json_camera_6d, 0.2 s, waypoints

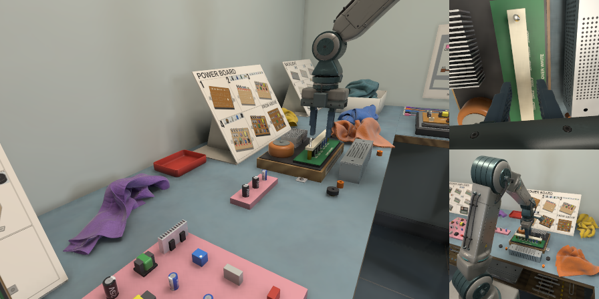R 271 -50 718, 3 94 35, 81 18 -55, 32. Base. Camera 1105, -4 -94 -35
{"arm": {"position": [0.271, -0.050, 0.718], "rotation": [0.581, -0.297, 0.758, 0.814, 0.177, -0.554], "gripper": 0.032}, "base": [0.000, 0.000, 0.000]}

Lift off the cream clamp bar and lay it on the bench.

{"arm": {"position": [0.272, -0.039, 0.721], "rotation": [0.581, -0.297, 0.758, 0.814, 0.177, -0.554], "gripper": 0.032}, "base": [0.000, 0.000, 0.000]}
